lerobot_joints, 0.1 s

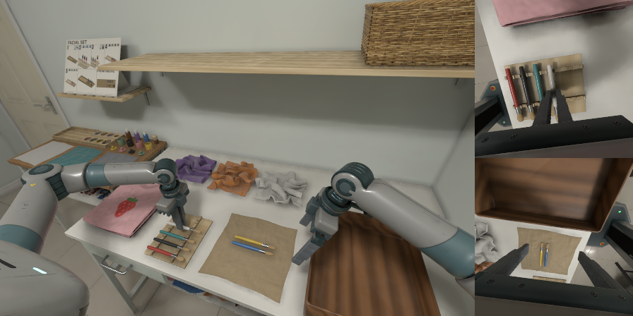R joints 80 50 -69 115 98 -87 -24, 546 -180 961, 0 34 -94, -100 2 0, 128. L joints 88 50 -94 112 86 -85 -29, 557 269 852, 0 0 -100, 100 -1 0, 12. Torso joints 642. Base. Camera 101 -190 1533, 77 33 -54, 36 -93 -7
{"right_j1.pos": 80.4, "right_j2.pos": 49.8, "right_j3.pos": -69.0, "right_j4.pos": 114.7, "right_j5.pos": 98.4, "right_j6.pos": -86.6, "right_j7.pos": -24.5, "right_grip.pos": 100, "left_j1.pos": 87.9, "left_j2.pos": 50.5, "left_j3.pos": -94.3, "left_j4.pos": 112.3, "left_j5.pos": 86.4, "left_j6.pos": -85.0, "left_j7.pos": -28.8, "left_grip.pos": 10, "t1.pos": 642.3, "forward.pos": 0.0, "left.pos": 0.0, "turn_left.pos": 0.0}

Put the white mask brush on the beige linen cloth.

{"right_j1.pos": 80.4, "right_j2.pos": 49.8, "right_j3.pos": -69.0, "right_j4.pos": 114.7, "right_j5.pos": 98.4, "right_j6.pos": -86.6, "right_j7.pos": -24.5, "right_grip.pos": 100, "left_j1.pos": 89.6, "left_j2.pos": 46.7, "left_j3.pos": -93.1, "left_j4.pos": 111.9, "left_j5.pos": 88.5, "left_j6.pos": -87.1, "left_j7.pos": -25.6, "left_grip.pos": 7, "t1.pos": 642.3, "forward.pos": 0.0, "left.pos": 0.0, "turn_left.pos": 0.0}
